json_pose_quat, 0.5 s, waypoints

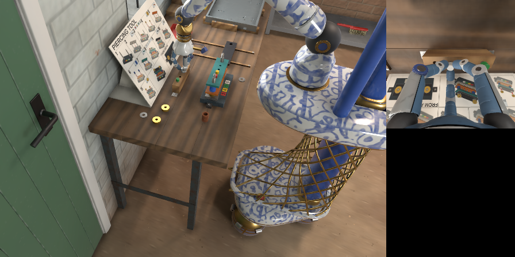R 566 -56 826, 0 1 -100, 50 87 1, 11, tips 0 -13 147, 11 6 146, -12 7 146. Base. Camera 231 1048 1745, 15 -64 -75, -96 -29 5
{"arm": {"position": [0.566, -0.056, 0.826], "rotation": [0.001, 0.257, 0.966, 0.005], "gripper": 0.011, "thumb": [0.000, -0.013, 0.147], "index": [0.011, 0.006, 0.146], "middle": [-0.012, 0.007, 0.146]}, "base": [0.000, 0.000, 0.000]}

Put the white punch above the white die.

{"arm": {"position": [0.564, -0.056, 0.871], "rotation": [0.002, 0.259, 0.966, 0.004], "gripper": 0.000, "thumb": [0.000, -0.005, 0.143], "index": [0.002, 0.001, 0.142], "middle": [-0.003, 0.001, 0.141]}}
